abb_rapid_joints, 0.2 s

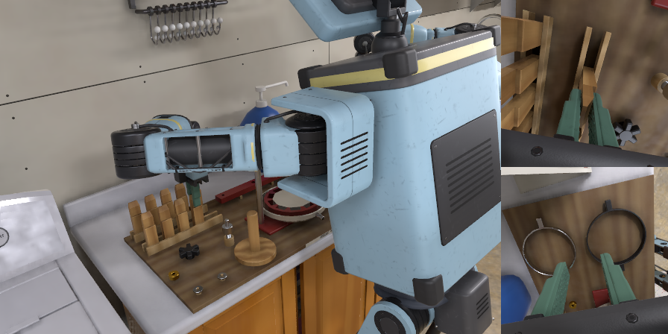R joints 131 72 -112 113 -80 92 -52, 397 -386 259, -1 1 -100, -100 -2 1, 38. L joints 101 47 -102 98 -93 76 -38, 483 263 108, 1 0 -100, -100 -1 -1, 10. Torso joints 495. Base. Camera -461 747 679, 73 -54 -42, -62 -78 -8
T_ROB_R: MoveAbsJ [131.3,71.9,-111.8,112.9,-79.7,91.5,-51.5], vmax, fine, tool0;
T_ROB_R: g_MoveTo 38.4;
T_ROB_L: MoveAbsJ [101.3,47.2,-102.4,97.9,-93.4,76.5,-38.5], vmax, fine, tool0;
T_ROB_L: g_MoveTo 10.0;
Set_torso [495.0];
Set_base [0.0,0.0,0.0];

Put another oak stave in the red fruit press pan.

T_ROB_R: MoveAbsJ [131.2,71.9,-111.9,112.9,-79.7,91.5,-51.6], vmax, fine, tool0;
T_ROB_L: MoveAbsJ [103.9,47.4,-102.8,98.7,-91.5,77.7,-37.8], vmax, fine, tool0;
T_ROB_L: g_MoveTo 0.0;
Set_base [-0.2,-0.2,0.0];
